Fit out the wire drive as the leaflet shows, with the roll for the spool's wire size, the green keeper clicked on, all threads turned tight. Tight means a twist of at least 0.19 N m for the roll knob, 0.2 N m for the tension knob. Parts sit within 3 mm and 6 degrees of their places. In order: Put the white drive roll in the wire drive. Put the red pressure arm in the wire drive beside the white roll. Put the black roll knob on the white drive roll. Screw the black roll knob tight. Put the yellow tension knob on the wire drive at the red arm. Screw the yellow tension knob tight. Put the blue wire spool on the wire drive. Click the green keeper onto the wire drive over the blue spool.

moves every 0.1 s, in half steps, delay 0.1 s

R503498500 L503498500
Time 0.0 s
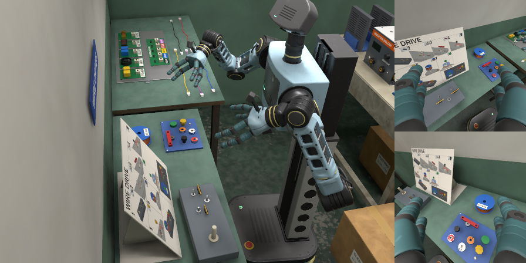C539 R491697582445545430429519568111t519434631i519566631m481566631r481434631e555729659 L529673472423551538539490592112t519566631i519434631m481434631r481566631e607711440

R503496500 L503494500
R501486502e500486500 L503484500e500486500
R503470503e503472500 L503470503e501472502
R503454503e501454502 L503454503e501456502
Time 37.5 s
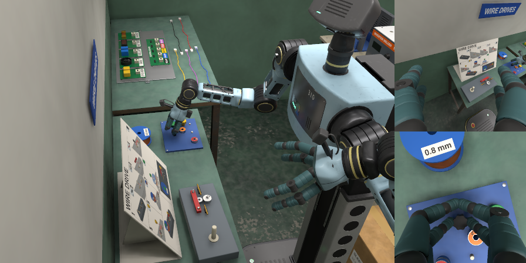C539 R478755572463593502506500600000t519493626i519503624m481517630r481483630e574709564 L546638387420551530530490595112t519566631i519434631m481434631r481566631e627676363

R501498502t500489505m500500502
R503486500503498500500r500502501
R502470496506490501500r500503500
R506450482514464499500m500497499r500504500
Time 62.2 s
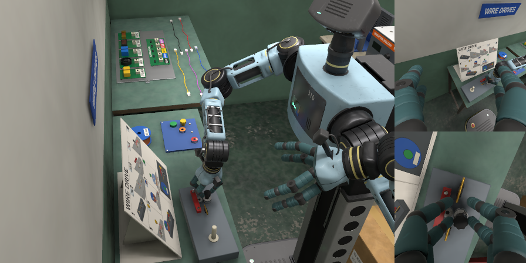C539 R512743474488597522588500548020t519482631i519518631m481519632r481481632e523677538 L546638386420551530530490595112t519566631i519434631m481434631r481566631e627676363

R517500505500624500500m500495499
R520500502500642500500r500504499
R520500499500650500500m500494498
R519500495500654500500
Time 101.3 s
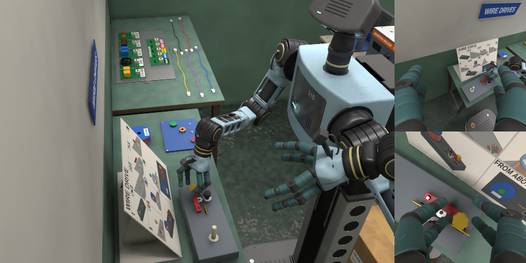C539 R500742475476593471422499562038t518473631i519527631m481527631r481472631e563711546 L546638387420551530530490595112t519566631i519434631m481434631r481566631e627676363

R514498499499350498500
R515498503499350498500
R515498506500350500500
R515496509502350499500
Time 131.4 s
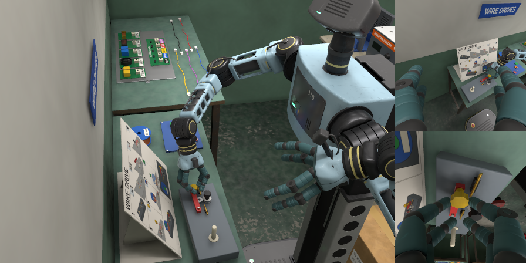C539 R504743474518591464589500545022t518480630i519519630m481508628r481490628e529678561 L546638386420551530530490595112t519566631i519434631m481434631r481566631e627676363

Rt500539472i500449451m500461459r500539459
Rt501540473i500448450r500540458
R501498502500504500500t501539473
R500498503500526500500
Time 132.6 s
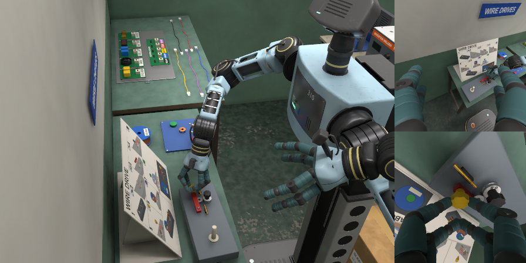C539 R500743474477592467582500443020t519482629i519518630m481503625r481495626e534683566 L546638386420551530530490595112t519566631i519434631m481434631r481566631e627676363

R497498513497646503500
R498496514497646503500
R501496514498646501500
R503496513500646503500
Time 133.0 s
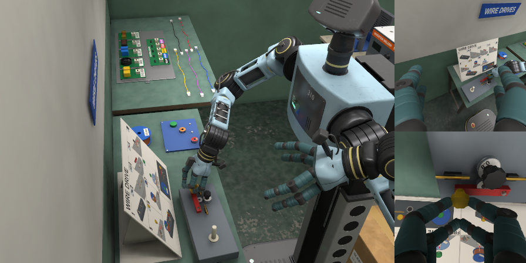C539 R499743477460592493518500402020t519482629i519518630m481503625r481495626e537692558 L546638387420551530530490595112t519566631i519434631m481434631r481566631e627676363

R506498513501646502500
R509496511501646502500
R510496510500646500500
R513498507500646500500e488488415
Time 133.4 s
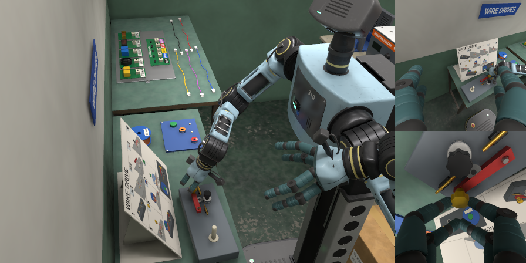C539 R499743480467591524442500419020t519482629i519518630m481503625r481495626e540698542 L546638387420551530530490595112t519566631i519434631m481434631r481566631e627676363

R515498506500646500500e454452440
R514498504501646502500e441436458
R514496502501644502500e449442469
R513496500501634502500e467458475
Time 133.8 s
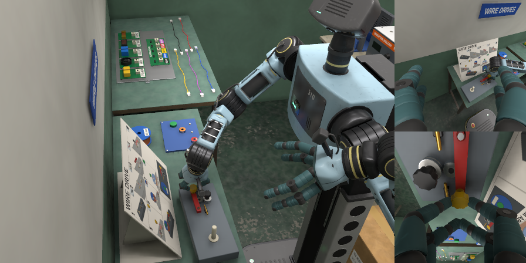C539 R502743481494591540401500484020t519482629i519518630m481503625r481495626e536694531 L546638387420551530530490595112t519566631i519434631m481434631r481566631e627676363

R510496497500616500500t500539474i501448449e482474484
R506496498500580500500
hold
hold
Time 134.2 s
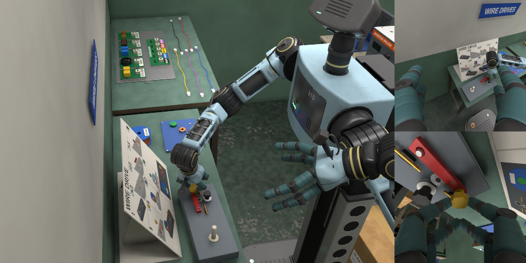C539 R504743481517591538408500540020t518481629i519518630m481503625r481495626e532689528 L546638386420551530530490595112t519566631i519434631m481434631r481566631e627676363

R502498499498510501500
hold
hold
hold
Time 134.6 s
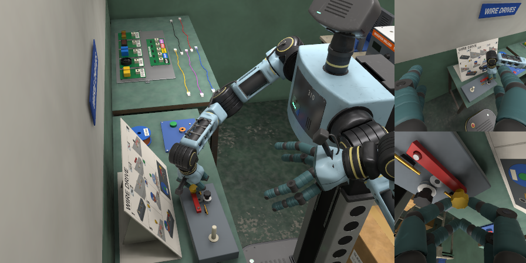C539 R504743481518591537410500545020t518481629i519518630m481503625r481495626e532689527 L546638387420551530530490595112t519566631i519434631m481434631r481566631e627676363

Rt501532482i501455466m500468472r500534471
Rt500512496i500481493m500487493r500513493
Rt500499500i500501500m500501500r500499500
Rt500497500i500503500m500503500r500497500
R501498502t500496500i500505500m500504500r500496500
Rt501491500i500509500m500516503r500485502
Rt501491501i500509501m500518505r500484504
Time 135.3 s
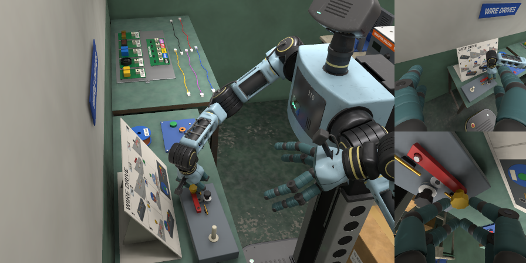C539 R504743481518591536411500546027t518478630i519521630m481507626r481491627e532689527 L546638386420551530530490595112t519566631i519434631m481434631r481566631e627676363

Rt501496501i500505501m500517504r500485503
Rm500511502r500491502
Rm500506501r500494501
hold
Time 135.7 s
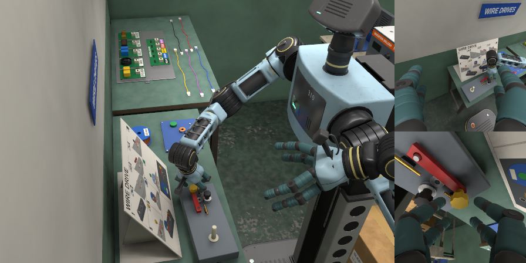C539 R504743481519591536411500546041t519471631i519529631m481525630r481475630e532689528 L546638386420551530530490595112t519566631i519434631m481434631r481566631e627676363

Rm500502501
hold
Rm500501500
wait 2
R501476502t500488500i500512500m500512500r500487500e482478507
R498454507t500476500i500524500m500524500r500476500e467458519
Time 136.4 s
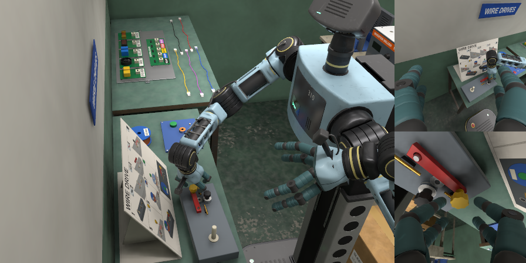C539 R504743481519591536411500546041t519471631i519529631m481529631r481472631e532689528 L546638386420551530530490595112t519566631i519434631m481434631r481566631e627676363

R481444531497504505500t500467500i500534500m500534500r500466500e456442548
R461450563493508511500t500470499i500528500m500529500r500472500e455434578
R442462593490512516500t500483499m500518499e462430605
R427474613487516518500t500495499e474430618
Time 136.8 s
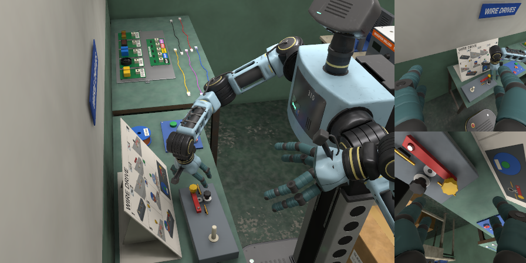C539 R500735486515593534412497548110t519435631i519562632m481562632r481439632e526682534 L546638386420551531530490595112t519566631i519434631m481434631r481566631e627676363

R421484622484520521500e491442620
R418488625480522523500e510456621
R417490626479524528500
R418492628477524529500
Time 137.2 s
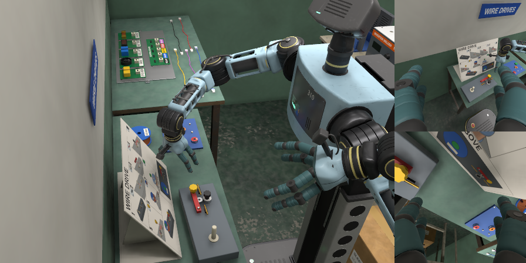C539 R487733504507597524418492557111t519434631i519566632m481566631r481434631e523672553 L546638387420551531530490595112t519566631i519434631m481434631r481566631e627676363

R416492629475526530500
R418494631474526529500
R418496631474526529500
R418498631473526527500
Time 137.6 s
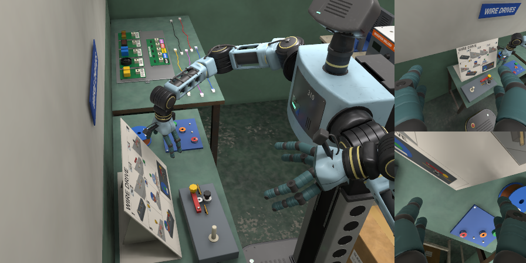C539 R473732524494599510429489570111t519434631i519566632m481566631r481434631e529669570 L546638387420551531530490595112t519566631i519434631m481434631r481566631e627676363

R419502629473526527500
R419506629472524525500
R421514628472524523500
R421522625474522521500
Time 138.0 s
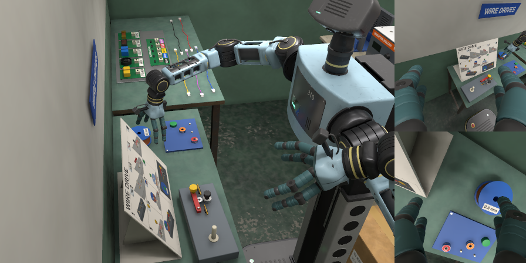C539 R459732544482598496441492580111t519434631i519566632m481566631r481434631e536668580 L546638387420551530530490595112t519566631i519434631m481434631r481566631e627676363

R430536610477520519500
R443550592481516515500
R462556564486512511500
R479554538491508508500
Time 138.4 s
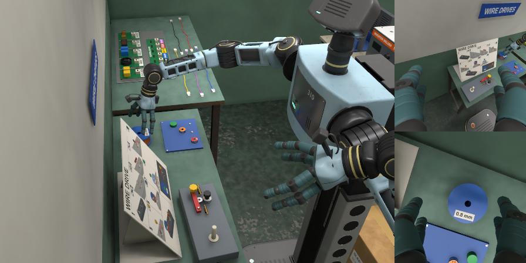C539 R448737559473595486449498586111t519434631i519566632m481566631r481434631e537670581 L546638387420551530530490595112t519566631i519434631m481434631r481566631e627676363

R493538516
R499522506498502504500
hold
hold
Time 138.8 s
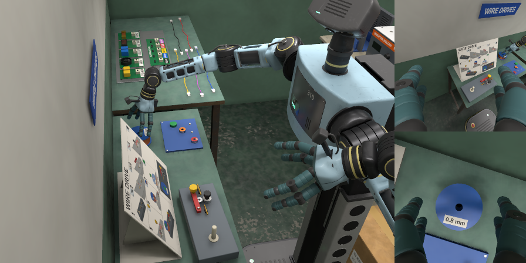C539 R445744564469594483453500588111t519434631i519566632m481566631r481434631e536673578 L546638387420551530530490595112t519566631i519434631m481434631r481566631e627676363

hold
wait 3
R502498496
hold
R502498496
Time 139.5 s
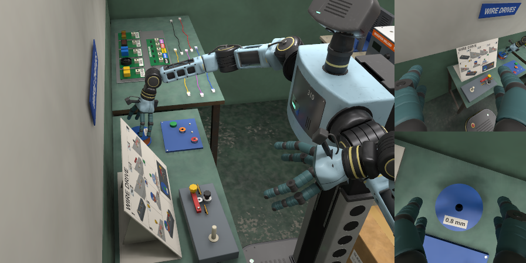C539 R445744564469594483453500588111t519434631i519566632m481566631r481434631e536673578 L546638387420551530530490595112t519566631i519434631m481434631r481566631e627676363

hold
hold
hold
R503510500
R503522500
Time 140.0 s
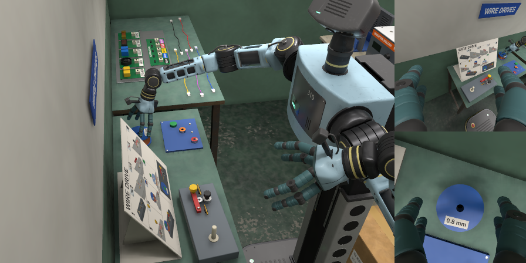C539 R445744563469594483453500588111t519434631i519566632m481566631r481434631e536673578 L546638387420551530530490595112t519566631i519434631m481434631r481566631e627676363

R502538499
R503548500
R502552499
R503550500
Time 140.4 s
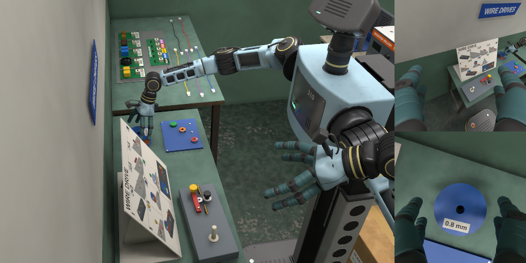C539 R445749563469594483453500588111t519434631i519566632m481566631r481434631e535675576 L546638387420551530530490595112t519566631i519434631m481434631r481566631e627676363

R503542500
R503534500
hold
R503510500
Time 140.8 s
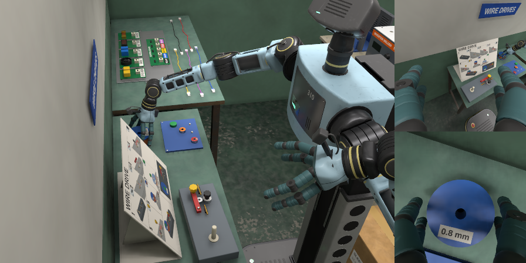C539 R445756563469594483453500588111t519434631i519566632m481566631r481434631e534678571 L546638387420551530530490595112t519566631i519434631m481434631r481566631e627676363

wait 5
R501498502
hold
hold
hold
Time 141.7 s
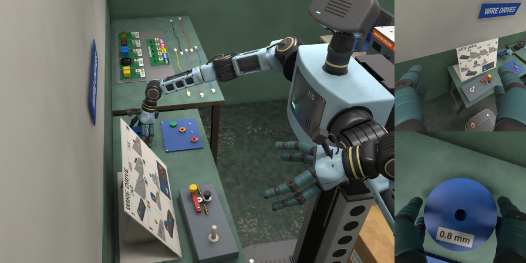C539 R445758563469594483453500588111t519434631i519566632m481566631r481434631e534679570 L546638387420551530530490595112t519566631i519434631m481434631r481566631e627676363

Rt500513501i500488500m500488500r500512500
hold
Rt500512500i500490499m500489499r500511499
Rt500502499i500495499m500490499r500510499
Rt500507501i500489502m500489502r500511502
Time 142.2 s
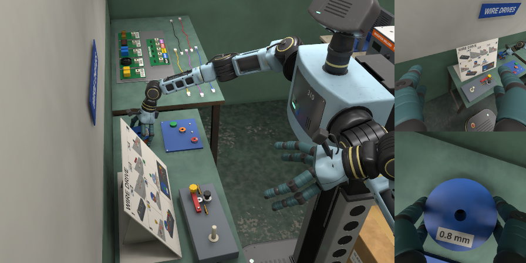C539 R445758563469594483453500588096t519445632i519557632m481556632r481444632e534679570 L546638387420551530530490595112t519566631i519434631m481434631r481566631e627676363

Rt500528500i500456498m500458497r500542497
Rt500548493i500431482m500433481r500567481
Rt500553488i500425472m500427471r500574471
Rm500427471
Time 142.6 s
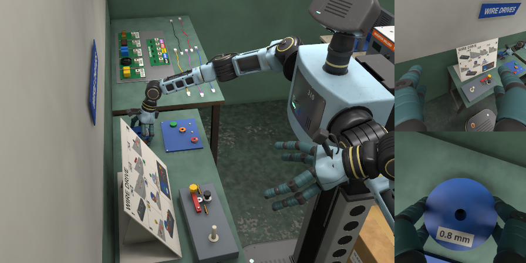C539 R445758563469594484453500588087t520449631i519553632m481551632r481450632e534679570 L546638387420551530530490595112t519566631i519434631m481434631r481566631e627676363

hold
Rt498549489m500427470
hold
R504494505
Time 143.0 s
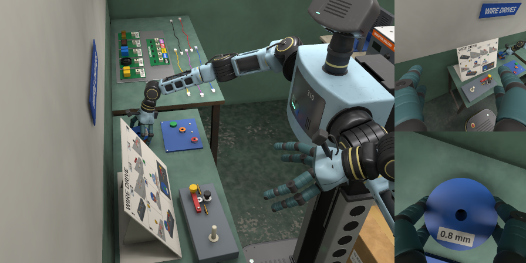C539 R445758563469594484453499588086t520451631i519553632m481551632r481450632e533678570 L546638386420551530530490595112t519566631i519434631m481434631r481566631e627676363

R505486506
R507474505
R507456502
R511434494
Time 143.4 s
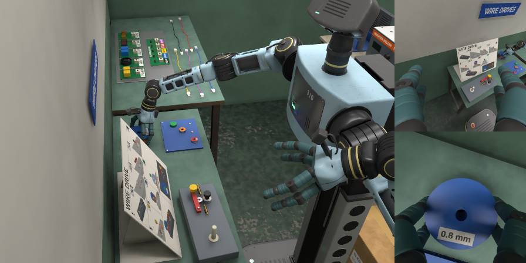C539 R445757564469594484453500588085t520452631i519553632m481551632r481451632e534678571 L545638387420551530530490595112t519566631i519434631m481434631r481566631e627676363

R519418485e523464554
R533404471
R549404455
R561410438
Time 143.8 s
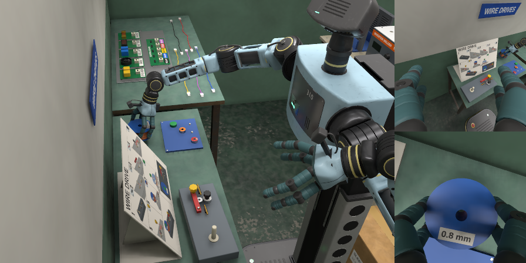C539 R448745561469594484453499588085t520452631i519553632m481551632r481451632e538674580 L546638387420551530530490595112t519566631i519434631m481434631r481566631e627676363

R571424422
R575436409
R578446399
R578456393
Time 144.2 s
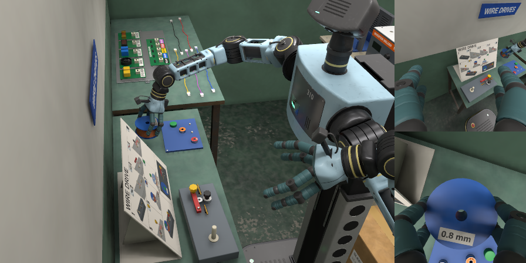C539 R458734549468594484453499588085t520451631i519553632m481551632r481451632e544668588 L546638387420551530530490595112t519566631i519434631m481434631r481566631e627676363

R577464389
R575470389
R572474385497500500500e487506487
R571476384e480514478
